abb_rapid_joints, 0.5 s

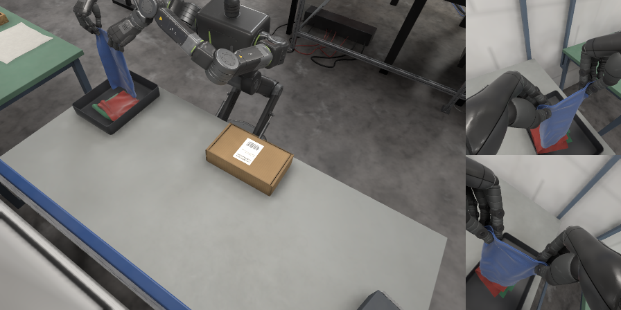R joints 148 68 -102 98 102 -88 32, 445 -350 1191, -1 12 -99, 100 4 0, 0, tips 15 39 125, 22 50 126, 2 48 126, -13 47 122, -28 49 109. L joints 110 -6 -64 78 70 -75 86, 446 -248 1187, -12 -58 -81, -97 23 -1, 0, tips 14 -42 124, 20 -55 126, 3 -51 125, -12 -47 122, -28 -49 110. Torso joints 231. Base. Camera 1081 671 1883, -51 -31 -80, -55 83 3
T_ROB_R: MoveAbsJ [147.9,68.4,-102.5,98.3,101.7,-87.5,31.6], vmax, fine, tool0;
T_ROB_R: g_MoveTo 0.0;
T_ROB_R: Set_thumb [14.7,39.1,124.6];
T_ROB_R: Set_index [22.3,50.4,125.7];
T_ROB_R: Set_middle [2.3,48.0,126.2];
T_ROB_R: Set_ring [-12.9,47.3,121.7];
T_ROB_R: Set_little [-27.7,49.1,109.4];
T_ROB_L: MoveAbsJ [110.1,-5.8,-63.8,78.3,70.1,-75.3,85.7], vmax, fine, tool0;
T_ROB_L: g_MoveTo 0.0;
T_ROB_L: Set_thumb [14.4,-41.8,124.4];
T_ROB_L: Set_index [19.9,-54.6,126.5];
T_ROB_L: Set_middle [3.4,-51.3,124.9];
T_ROB_L: Set_ring [-12.3,-47.4,121.8];
T_ROB_L: Set_little [-27.8,-49.2,109.6];
Set_torso [231.5];
Set_base [0.0,0.0,0.0];

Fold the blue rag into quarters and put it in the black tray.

T_ROB_R: MoveAbsJ [147.8,70.1,-102.3,98.3,102.3,-87.4,30.2], vmax, fine, tool0;
T_ROB_R: Set_thumb [19.0,72.2,108.3];
T_ROB_R: Set_index [19.1,31.2,116.9];
T_ROB_R: Set_middle [4.8,37.7,120.5];
T_ROB_R: Set_ring [-12.9,47.2,121.7];
T_ROB_L: MoveAbsJ [111.6,-6.5,-65.0,76.3,72.8,-74.6,83.7], vmax, fine, tool0;
T_ROB_L: Set_thumb [19.5,-74.9,107.0];
T_ROB_L: Set_index [19.4,-33.4,116.7];
T_ROB_L: Set_middle [4.5,-42.7,120.1];
T_ROB_L: Set_ring [-12.2,-47.8,121.7];
T_ROB_L: Set_little [-27.7,-49.1,109.7];
Set_base [-0.3,0.0,0.0];
